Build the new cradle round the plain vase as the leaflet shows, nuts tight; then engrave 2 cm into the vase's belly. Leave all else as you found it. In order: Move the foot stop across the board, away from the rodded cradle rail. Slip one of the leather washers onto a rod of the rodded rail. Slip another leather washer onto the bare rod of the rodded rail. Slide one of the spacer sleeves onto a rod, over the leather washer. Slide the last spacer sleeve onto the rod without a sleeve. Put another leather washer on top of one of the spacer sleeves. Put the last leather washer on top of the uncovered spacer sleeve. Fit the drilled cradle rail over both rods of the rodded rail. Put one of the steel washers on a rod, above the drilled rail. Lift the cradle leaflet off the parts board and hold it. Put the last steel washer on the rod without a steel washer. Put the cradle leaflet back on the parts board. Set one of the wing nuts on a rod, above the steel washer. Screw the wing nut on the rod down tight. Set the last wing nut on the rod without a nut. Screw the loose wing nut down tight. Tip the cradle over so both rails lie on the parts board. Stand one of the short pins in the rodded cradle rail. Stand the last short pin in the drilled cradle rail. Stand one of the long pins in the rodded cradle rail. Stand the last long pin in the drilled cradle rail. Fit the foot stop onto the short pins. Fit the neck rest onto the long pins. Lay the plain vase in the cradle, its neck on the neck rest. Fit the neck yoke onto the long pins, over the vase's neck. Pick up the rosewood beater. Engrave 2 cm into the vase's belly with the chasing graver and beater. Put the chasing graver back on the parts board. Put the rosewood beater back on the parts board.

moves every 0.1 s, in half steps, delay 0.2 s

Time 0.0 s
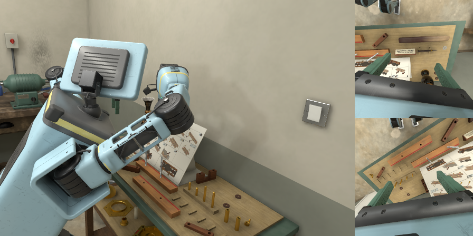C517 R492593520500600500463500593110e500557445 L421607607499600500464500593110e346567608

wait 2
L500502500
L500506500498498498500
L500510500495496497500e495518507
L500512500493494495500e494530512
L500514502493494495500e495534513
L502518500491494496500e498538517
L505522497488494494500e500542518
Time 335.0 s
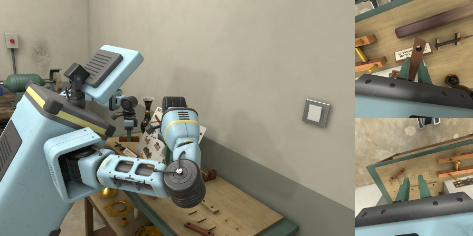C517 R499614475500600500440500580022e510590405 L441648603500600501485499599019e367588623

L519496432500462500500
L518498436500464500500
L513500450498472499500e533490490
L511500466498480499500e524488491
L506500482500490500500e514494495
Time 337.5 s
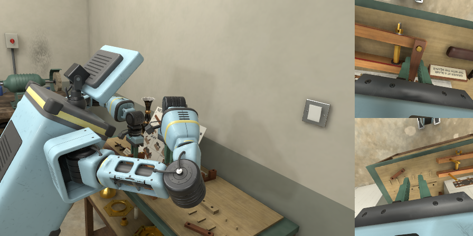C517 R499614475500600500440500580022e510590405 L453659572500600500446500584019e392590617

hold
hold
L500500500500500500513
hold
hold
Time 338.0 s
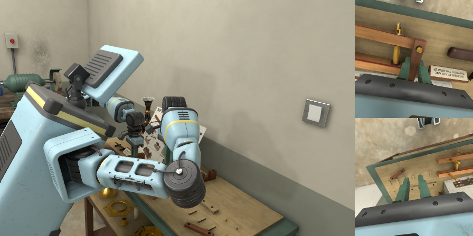C517 R499614475500600500440500580022e510590405 L453660572500600500446500584019e392590617

hold
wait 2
R515508519503500502514 L497474500
R535518539505502504500 L491446506
R551526559508504506500 L471430515
R561530572511504506500 L447426527499498502500
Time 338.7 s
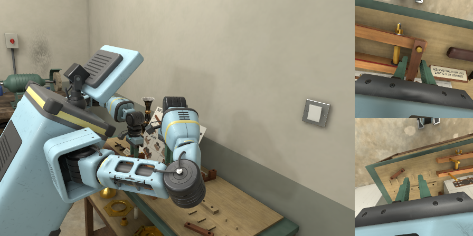C517 R502615478499600501440498580028e511591407 L452656572500600500446500584032e390588617

R565532577512504507500e517512543 L431428535499496502500e414466520
R565534580512504507500e517508548 L424432538500496500500
R566534578512506504500 L422434536500496500500
R565536580512506504500 L424436538
R561538582511504506500 L423436539499496502500
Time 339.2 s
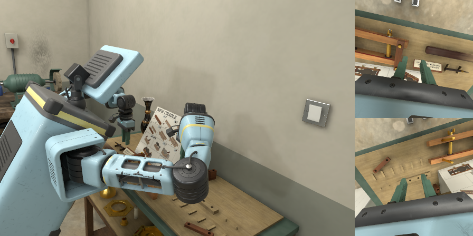C517 R516623495492599510443488582036e515594417 L438639579500600500444500583032e373581621

R557542584509502504500 L423434539499496502500
R553544583508502503500 L421434538500496500500
R549548585506502502500 L425440536500496500500e418500488
R543552585504502501500 L440452530e438500488
R538556586 L459466521500498503500
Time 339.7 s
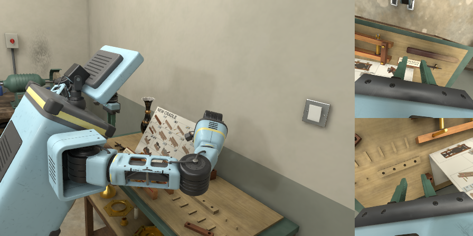C517 R532633517487598518447478582036e518599435 L418621589501600500441501581032e348580622

R535558587 L480482510
R532558584 L495496504
R528558582
R526558575
R517554550
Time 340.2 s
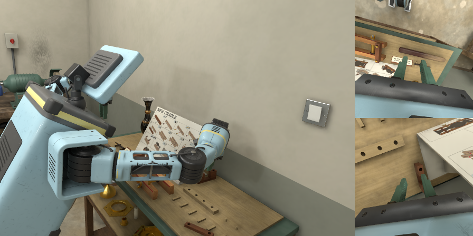C517 R542648540486597520448476582036e516604459 L408614594500600500440500580032e338580620

R509546524
R505526506
hold
R502500501
hold
